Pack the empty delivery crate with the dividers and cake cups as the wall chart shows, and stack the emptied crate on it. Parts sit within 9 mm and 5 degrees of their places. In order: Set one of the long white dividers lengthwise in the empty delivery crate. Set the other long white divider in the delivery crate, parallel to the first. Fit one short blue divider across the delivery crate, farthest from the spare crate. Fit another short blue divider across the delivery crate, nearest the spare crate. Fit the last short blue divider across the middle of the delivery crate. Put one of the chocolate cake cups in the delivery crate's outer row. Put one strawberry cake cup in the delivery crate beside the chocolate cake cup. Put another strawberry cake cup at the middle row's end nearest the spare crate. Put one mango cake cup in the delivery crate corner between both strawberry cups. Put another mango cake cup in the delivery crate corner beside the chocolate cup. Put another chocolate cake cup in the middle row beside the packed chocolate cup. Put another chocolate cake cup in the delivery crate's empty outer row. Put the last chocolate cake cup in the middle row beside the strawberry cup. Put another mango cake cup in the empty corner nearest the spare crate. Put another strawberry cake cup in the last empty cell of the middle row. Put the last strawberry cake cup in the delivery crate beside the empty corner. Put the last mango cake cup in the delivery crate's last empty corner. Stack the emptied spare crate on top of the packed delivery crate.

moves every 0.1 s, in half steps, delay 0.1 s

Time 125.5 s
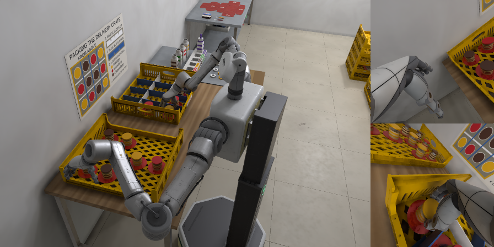C539 R478808658500600500406500467051t513515634i525581635m507581636r489547560e571706681 L396757465500600500595500470104t509510633i525388635m506387635r489387631e478732395

Rt501510499i500496499m500495499
R503500500t500503500i500499500m500498500
Rt500499500i500501500m500501500
hold
Ri500501500m500501500
Rt500499500i500501500m500501500
R502496499t500497500i500503500m500503500
R502484499t499494500i500508500m500508500r500499503
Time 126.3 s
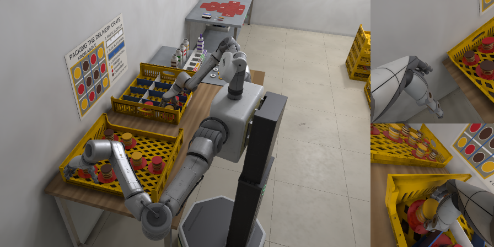C539 R478809658500600500406500467055t512512634i526583635m507583636r489547560e571706681 L396757465500600500595500470104t509510633i525388635m506387635r489387631e478732395

R502466499t499492500i500511500m500511500r500499506
R503442500500502500500t499491500i500512500m500512500e500446494
R502422496t499494500i500508500m500509500r500499506
R497410481500500500500t500498500r500498505
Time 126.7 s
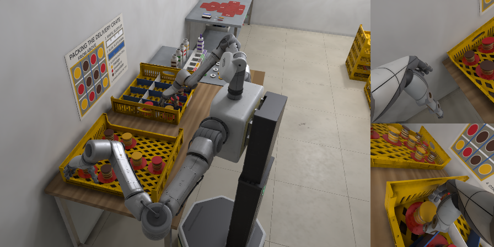C539 R478800658500600500405500468076t511503634i526596636m507596636r489546566e573696679 L396756465500600500595500470104t509510633i525388635m506387635r489387631e478732395

R488414462500498500500t500501500r500498504
R477438435
R469470413499496498500r500500501
R467494402499496498500r500500501
